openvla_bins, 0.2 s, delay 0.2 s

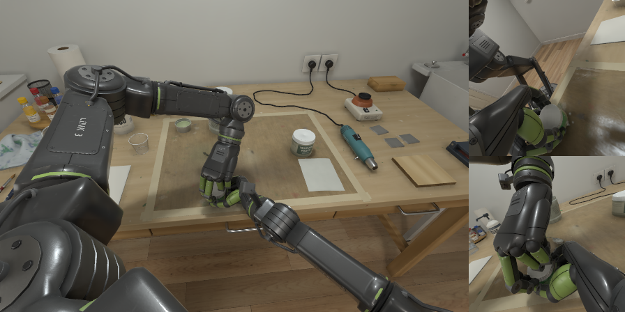R -47 107 648, -82 25 52, 23 -68 70, 30, tips 18 15 125, 15 75 125, 6 45 63, -11 44 56, -22 42 51. L -51 87 629, 0 74 67, 44 -61 66, 47, tips 18 -15 124, 23 -77 125, 5 -76 125, -10 -43 56, -22 -42 51. Camera 1316, 0 -74 -67

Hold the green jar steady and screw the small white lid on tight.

128 128 128 128 128 128 40 128 128 128 128 128 128 128 128 128 128 128 128 128 128 128 128 128 128 128 128 128 84 128 128 128 128 128 128 128 128 128 128 128 128 128 128 128
